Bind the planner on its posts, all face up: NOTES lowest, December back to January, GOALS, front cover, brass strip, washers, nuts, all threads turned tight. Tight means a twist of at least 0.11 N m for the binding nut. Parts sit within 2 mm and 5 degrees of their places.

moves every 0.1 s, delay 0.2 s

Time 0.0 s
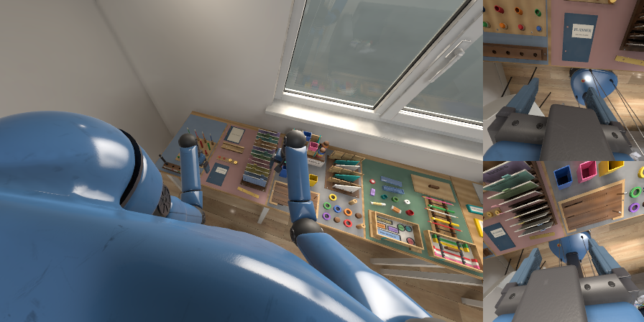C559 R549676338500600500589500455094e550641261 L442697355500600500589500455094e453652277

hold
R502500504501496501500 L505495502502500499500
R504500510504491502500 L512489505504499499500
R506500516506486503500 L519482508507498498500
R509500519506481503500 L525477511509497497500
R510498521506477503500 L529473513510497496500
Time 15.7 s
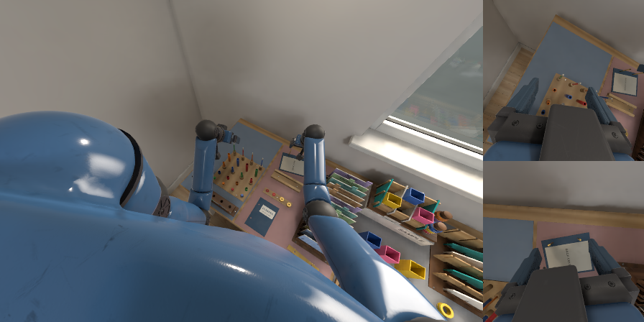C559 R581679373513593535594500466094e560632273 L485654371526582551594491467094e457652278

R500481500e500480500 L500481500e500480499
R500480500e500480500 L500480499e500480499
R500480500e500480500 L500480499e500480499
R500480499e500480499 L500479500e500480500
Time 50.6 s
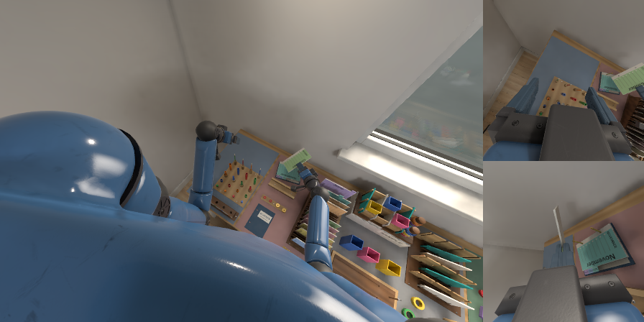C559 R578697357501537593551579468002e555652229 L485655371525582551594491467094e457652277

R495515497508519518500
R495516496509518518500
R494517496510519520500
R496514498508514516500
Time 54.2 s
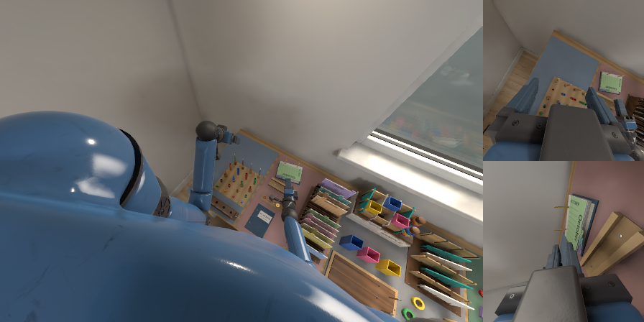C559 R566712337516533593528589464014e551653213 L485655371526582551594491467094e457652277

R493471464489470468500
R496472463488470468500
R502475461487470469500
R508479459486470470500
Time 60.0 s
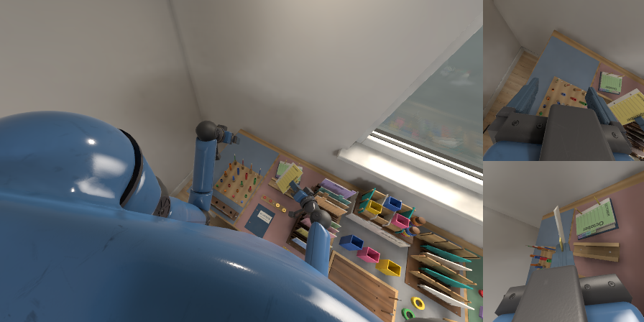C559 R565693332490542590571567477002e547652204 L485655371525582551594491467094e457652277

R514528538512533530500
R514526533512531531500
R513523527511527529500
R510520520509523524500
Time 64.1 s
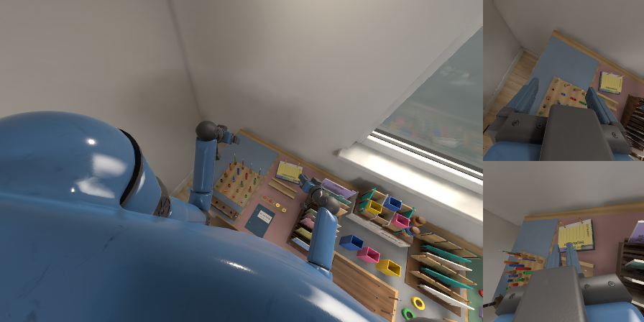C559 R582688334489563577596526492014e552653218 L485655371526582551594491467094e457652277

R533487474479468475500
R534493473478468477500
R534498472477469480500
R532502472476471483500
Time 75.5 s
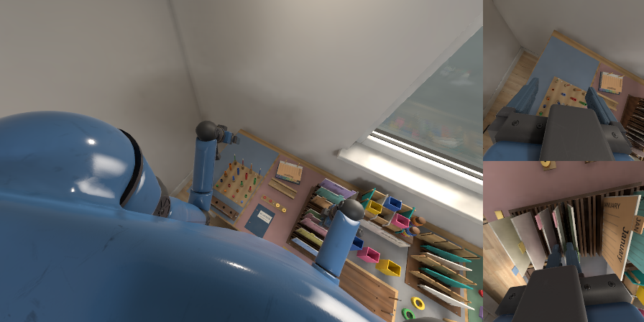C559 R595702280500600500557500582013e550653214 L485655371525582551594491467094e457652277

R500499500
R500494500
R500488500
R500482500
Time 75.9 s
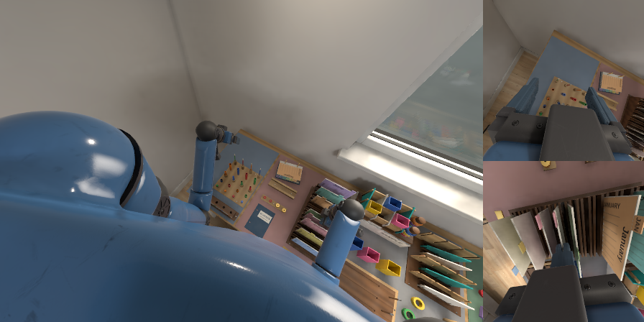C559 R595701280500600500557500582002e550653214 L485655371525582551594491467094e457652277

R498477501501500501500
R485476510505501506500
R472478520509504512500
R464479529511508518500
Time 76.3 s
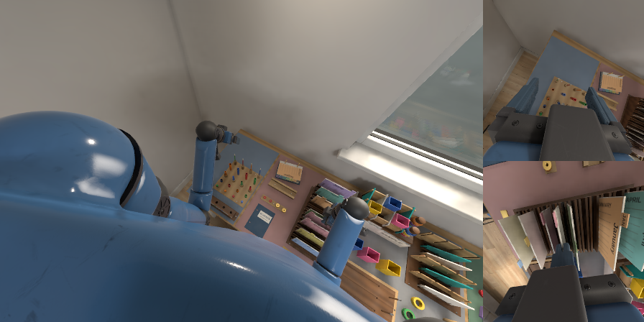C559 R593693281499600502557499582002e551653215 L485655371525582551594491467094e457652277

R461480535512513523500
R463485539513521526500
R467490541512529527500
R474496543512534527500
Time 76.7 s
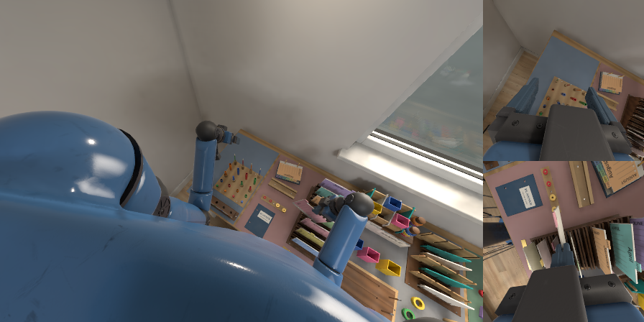C559 R578685295473594521569503572002e552653218 L485655371525582551594491467094e457652277

R481501544511537526500
R487507544510538525500
R491512544510539524500
R496517543510539524500
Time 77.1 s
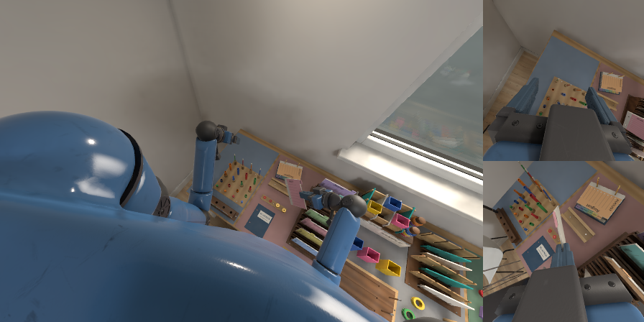C559 R568684314460574554591526531002e550653214 L485655371525582551594491467094e457652277

R500520542511538524500
R503522539511538525500
R505523537511538526500
R507523534511536527500
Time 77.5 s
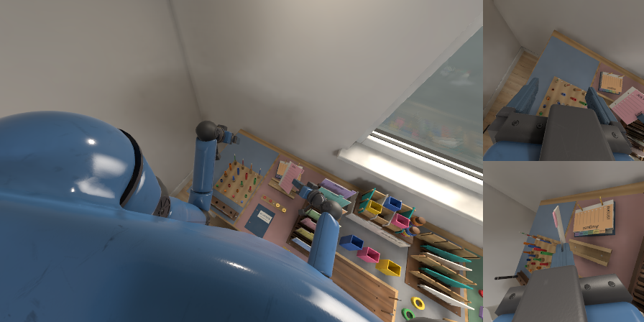C559 R567691333478551583581557487002e549653211 L485655371525582551594491467094e457652277

R508524530512535528500
R509523526512533529500
R509522522512531529500
R509521517511527526500
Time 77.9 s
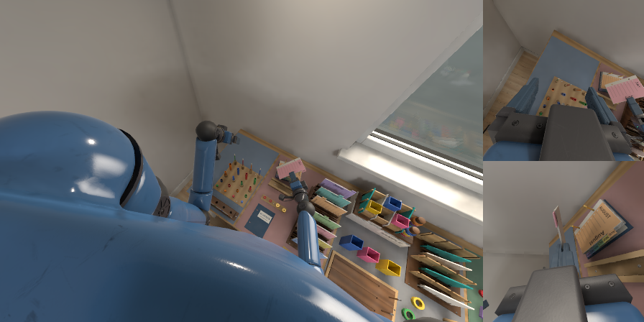C559 R570701347509531594537587467002e552653221 L485655371525582551594491467094e457652277

R508518513509521522500
R505513508505512513500
R503508504
hold
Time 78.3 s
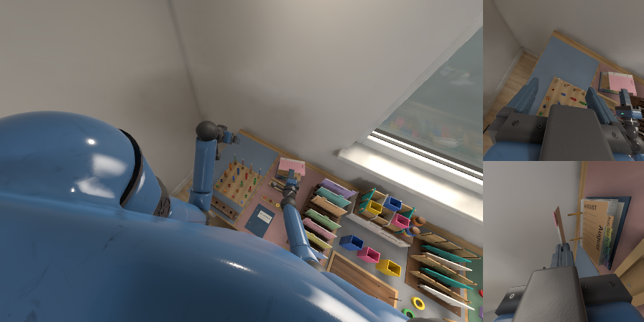C559 R574709355534524591493597477002e552651235 L485656371525582551594491467094e457652277

hold
hold
hold
R500503500
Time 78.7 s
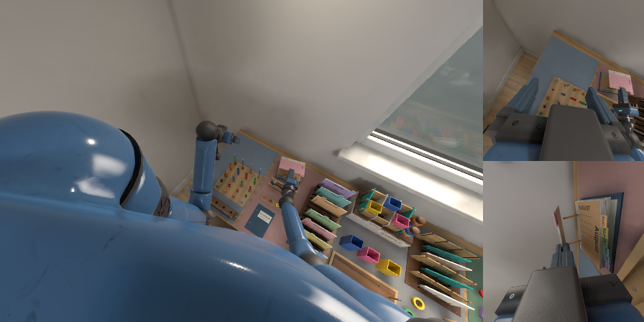C559 R574711355535524591491597477002e552651237 L485655371525582551594491467094e457652277

R500506500
R500507500
R500507500
R500511500
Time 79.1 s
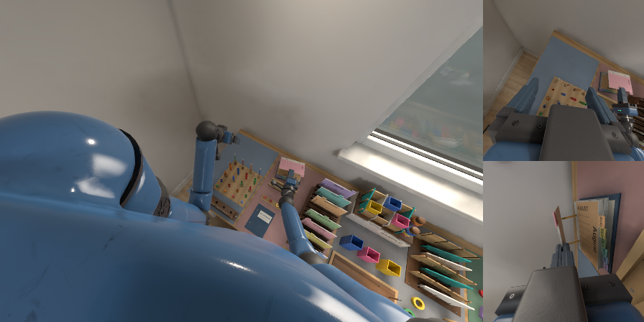C559 R574712355535524591492597477002e552650238 L485656371525582551594491467094e457652277

R501516500
R501518501
R500517501500500500522
R499510500
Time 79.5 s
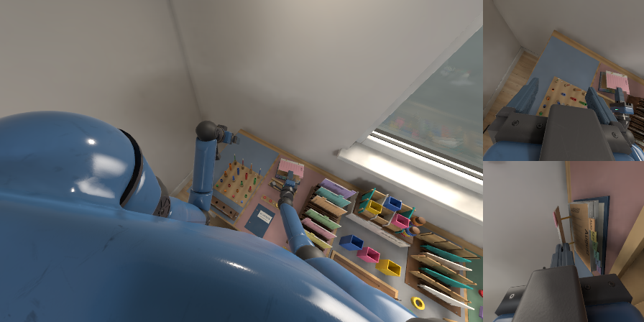C559 R574718355534524591492597477002e552648247 L485655371525582551594491467094e457652277

R500503500
hold
hold
hold
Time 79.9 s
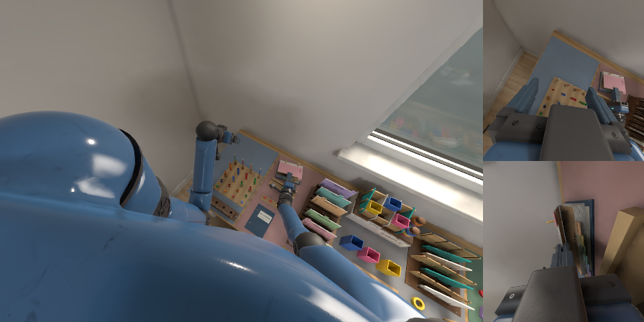C559 R574722355534524591492597478006e552646251 L485656371525582551594491467094e457652276

R500500499
R498499496
R496498491
R494495483
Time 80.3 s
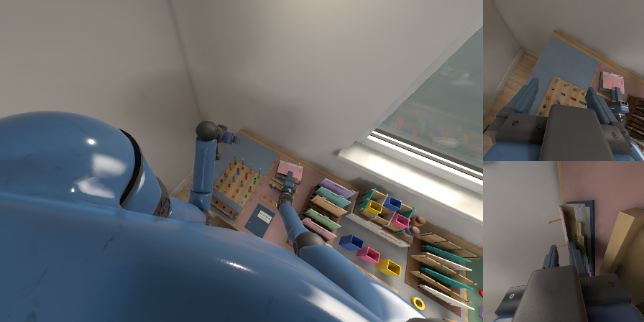C559 R574722354535524591492597477024e552646250 L485656371525582551594491467094e457652276

R493493478499499499490
R495488482497495494500
R498482489494490488500
R502477494492485483500
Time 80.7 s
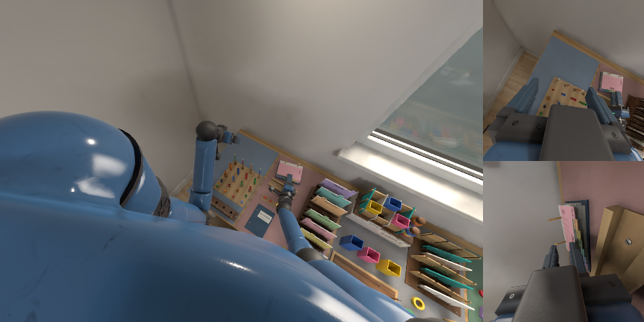C559 R571720348533525591494597476024e551651234 L485655371526582551594491467094e457652277

R504474497490482479500
R507473499488480476500
R509472500488478474500
R512470499487476472500
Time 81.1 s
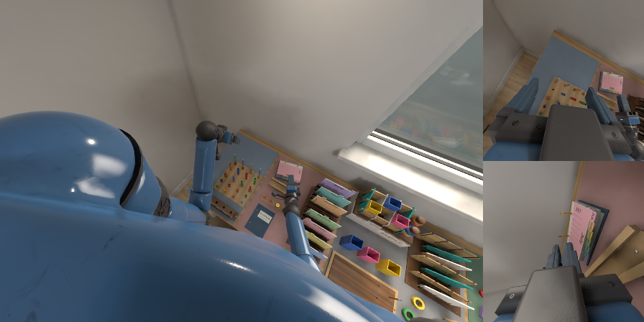C559 R572710345519531593527590465014e552653220 L485655371526582551594491467094e457652277

R514469498486474470500
R518470497485473469500
R522471496484472470500
R525473493484471471500
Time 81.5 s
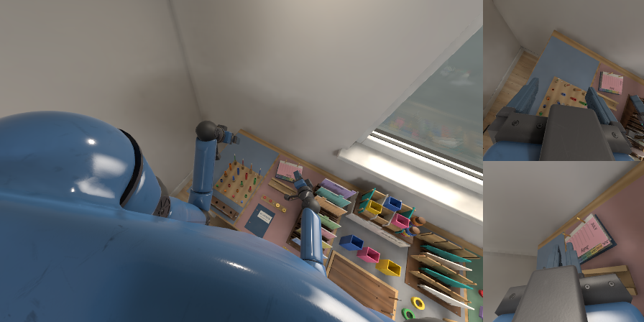C559 R579696345502547588574559467014e552653219 L485655371526582551594491467094e457652277

R528475491483470471500
R531478489482469472500
R533481487481469474500
R534485485481469476500
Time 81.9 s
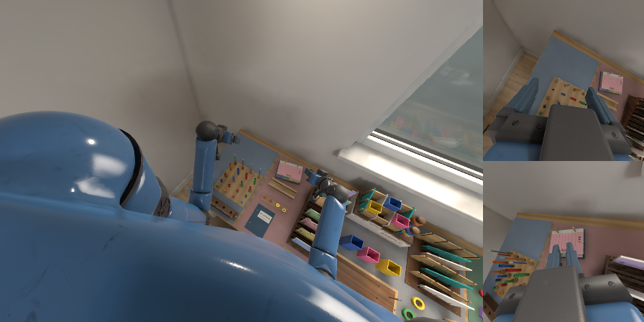C559 R590685341491570571599515498014e559651230 L485655371526582551594491467094e457652277

R535488483480470479500
R534493481478471482500
R534498481478473485500
R532502481479475488500
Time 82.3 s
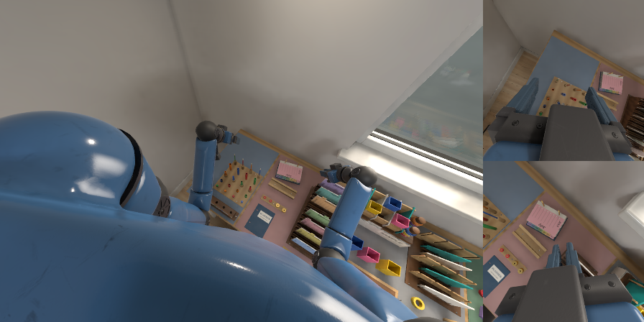C559 R605678333492590543590488543014e570646245 L485655371526582551594491467094e457652277

R530504481480477490500
R525505484483481493500
R519506487486486496500
R512506492491492497500
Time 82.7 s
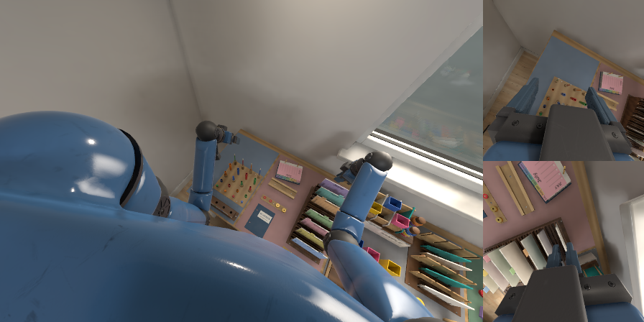C559 R619679324498599511566493575014e577640254 L485655371525582551594491467094e457652277

R504506497
R500504499
hold
hold
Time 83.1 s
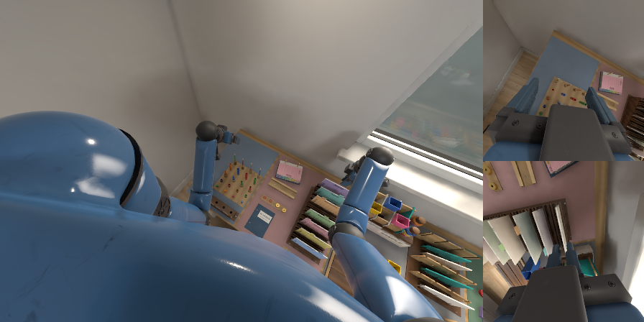C559 R623682321500600500557500582014e579638256 L485656371525582551594491467094e457652277

R500507500500499500500
R500514500
R499519500500500500500
R499519500
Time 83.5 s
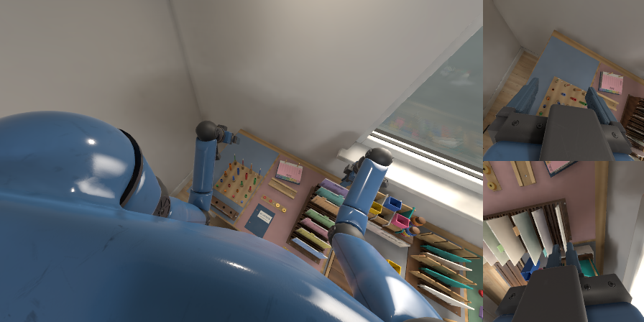C559 R623684321500600500557500582014e579639256 L485655371525582551594491467094e457652277

R500515500
R500509500500500500486
R500504500
hold
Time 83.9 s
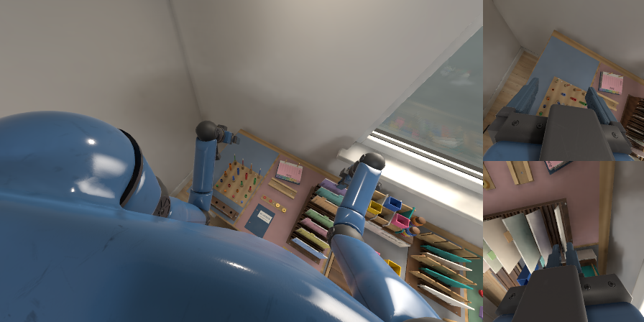C559 R623692321500600500557500582014e578639255 L485655371525582551594491467094e457652277

hold
R500499500
R500494500
R500488500
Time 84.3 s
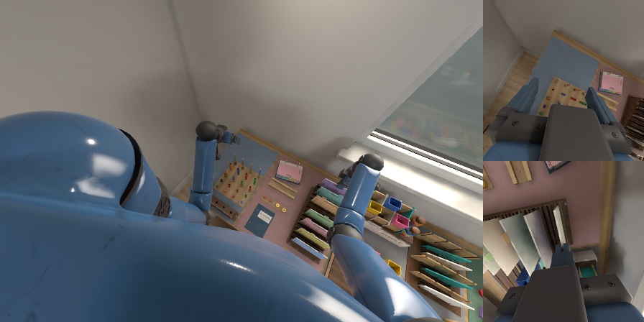C559 R623692321500600500557500582002e578639255 L485655371525582551594491467094e457652277

R500481500
R499477501502501500500
R495478509508507502500
R491481518515514504500
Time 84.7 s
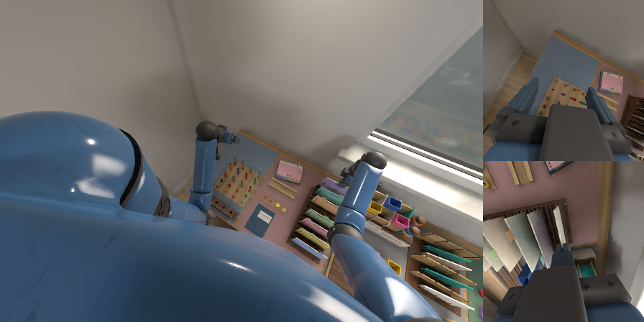C559 R623686321500600500557500582002e578639256 L485655371525582551594491467094e457652277

R486485525521520506500
R482490529524524509500
R477495530525528514500
R473499529526530519500
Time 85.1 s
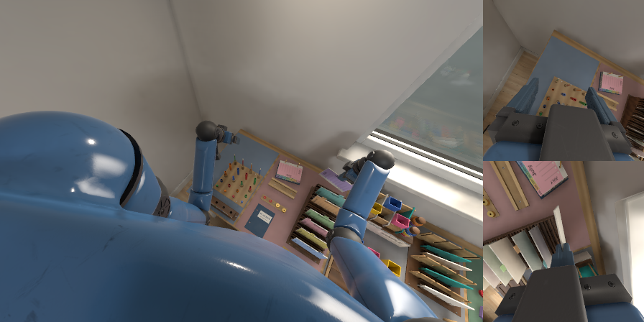C559 R619679330497597526575485564002e575642251 L485656371525582551594491467094e457652277

R469504527525531522500
R466508524523531525500
R464512522521530527500
R464515519520529529500
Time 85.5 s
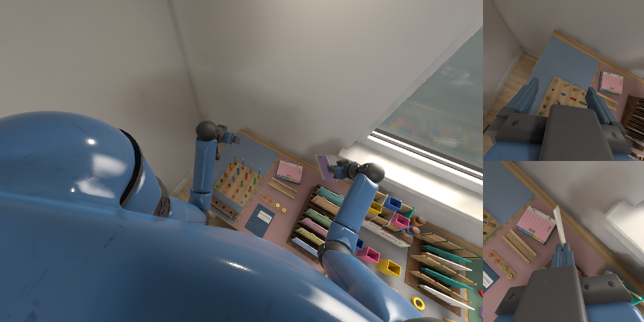C559 R605680344492575565599499513002e566648240 L485655371525582551594491467094e457652277

R465518515519528530500
R466521512518528531500
R469524510517527532500
R471526507516526533500
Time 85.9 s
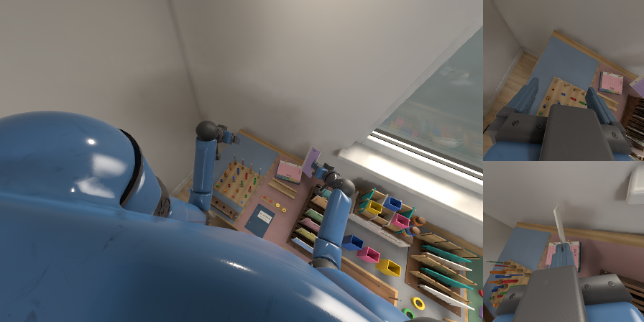C559 R592686351497553585591538480002e557652229 L485655371525582551594491467094e457652277

R475528504515526534500
R478529502514526534500
R482528500513525532500
R486525500512523530500
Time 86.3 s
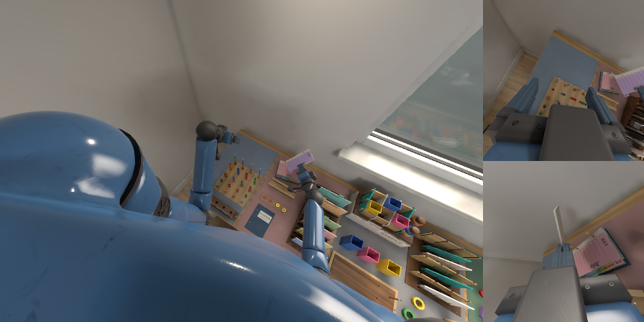C559 R580697354512532594548581466002e553652227 L485655371525582551594491467094e457652277

R490522499510520526500
R493518500508516521500
R497513501504509512500
R501507503501503504500
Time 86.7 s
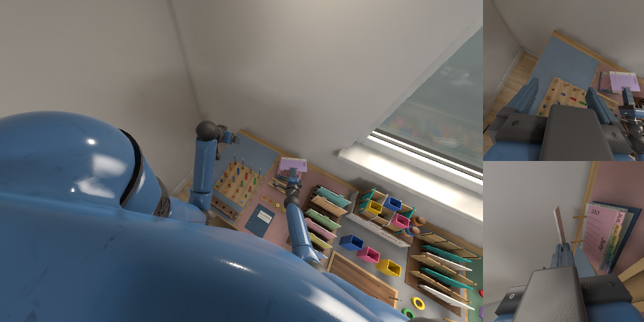C559 R574708354532524592499597474002e552651234 L485655371525582551594491467094e457652277

R501503502
hold
hold
hold
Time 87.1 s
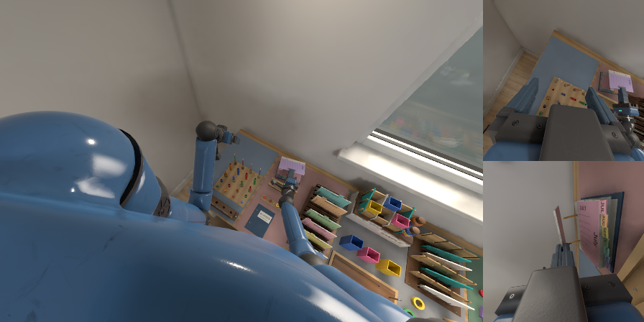C559 R574711355535525591491597477002e552651236 L485656371525582551594491467094e457652277

hold
R500503500
R501506500
R501506500
R500507500
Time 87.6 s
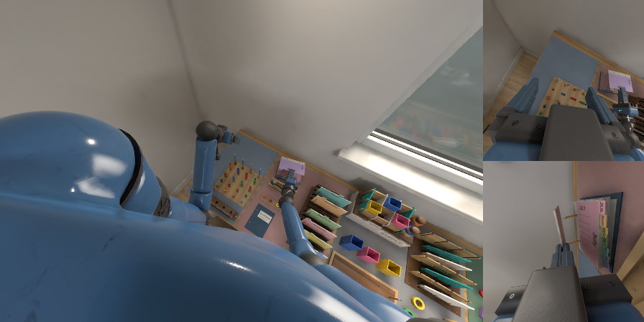C559 R574712355535525591491597477002e552650238 L485655371525582551594491467094e457652277

R500511500
R500514500
R500516500
R500516500500500500523
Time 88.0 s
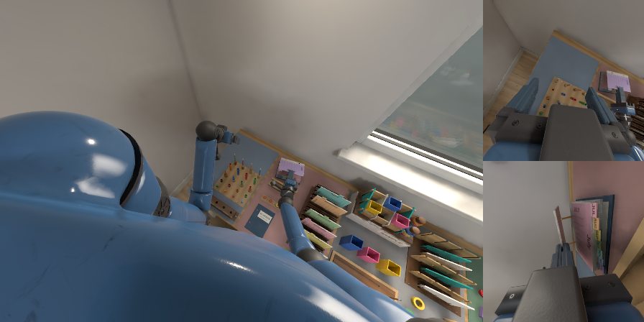C559 R574716355535524591492597477002e552649243 L485655371525582551594491467094e457652277

R500510500
hold
hold
hold
